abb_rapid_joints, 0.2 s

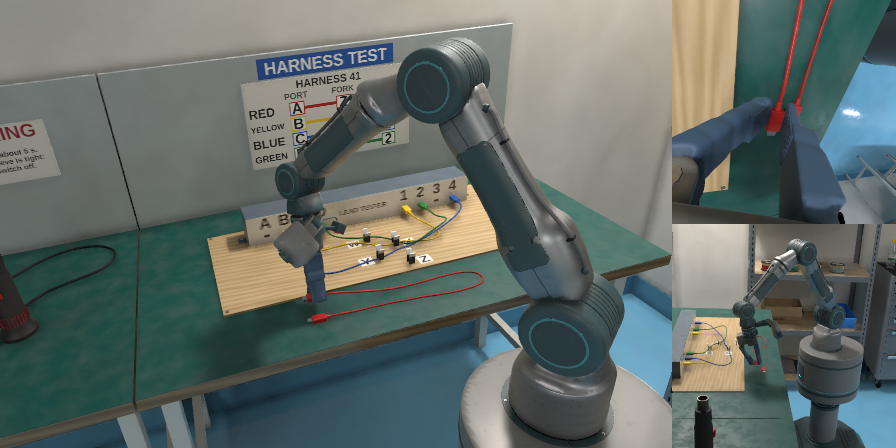R joints -32 28 104 10 62 -59, 418 285 42, -27 2 -96, -96 8 27, 17. Torso joints 35. Base. Camera -435 517 679, 84 -28 -47, -35 -94 -7
MoveAbsJ [-31.7,27.8,103.7,10.4,61.5,-59.4], vmax, fine, tool0;
g_MoveTo 16.6;
Set_torso [34.5];
Set_base [0.0,0.0,0.0];

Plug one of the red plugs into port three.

MoveAbsJ [-31.0,27.5,103.0,13.1,60.8,-49.6], vmax, fine, tool0;
g_MoveTo 12.1;
Set_base [0.1,-0.1,0.0];
